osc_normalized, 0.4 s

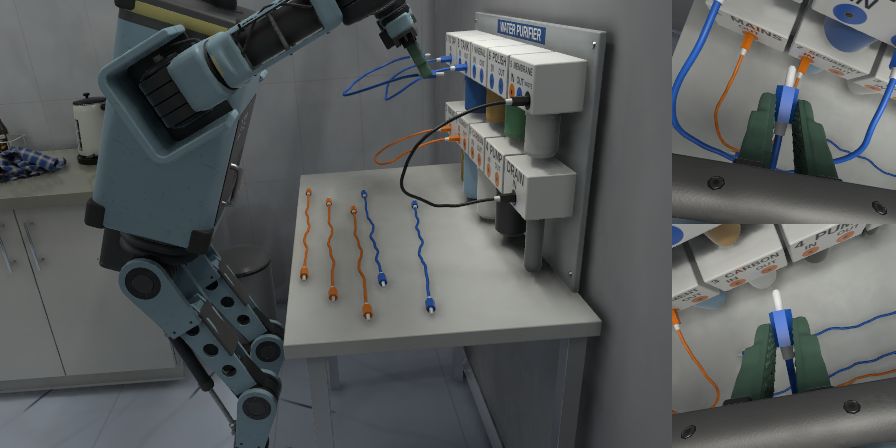R 489 -2 357, 47 -7 -88, -15 -99 0, 15. L 500 224 368, 46 10 -88, 19 -98 -1, 15. Base. Camera 305 -1186 529, -2 92 -39, 100 -1 -7

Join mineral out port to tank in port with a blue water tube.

[0.219, 0.099, -0.074, -0.005, -0.006, 0.216, 1.00, 0.159, -0.191, -0.122, 0.013, -0.003, -0.265, 1.00, 0.000, 0.000, 0.000]
